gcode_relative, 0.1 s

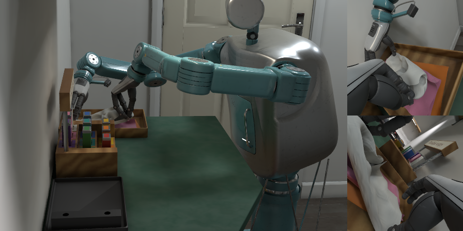R 710 -159 833, 30 25 -92, 25 91 33, 62, tips 15 9 125, 21 85 125, 4 85 125. L 545 -76 862, -13 9 -99, -81 56 16, 0, tips 12 -40 125, 21 -47 124, 5 -49 127. Base. Camera 883 1522 1416, -28 -90 -32, -96 29 4

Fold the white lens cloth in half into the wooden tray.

T1 G91 G1 X0.0 Y0.0 Z0.0 A0.0 B0.0 C0.0 S63.1
T2 G91 G1 X0.3 Y-0.1 Z-2.0 A0.7 B0.9 C0.4 S0.1
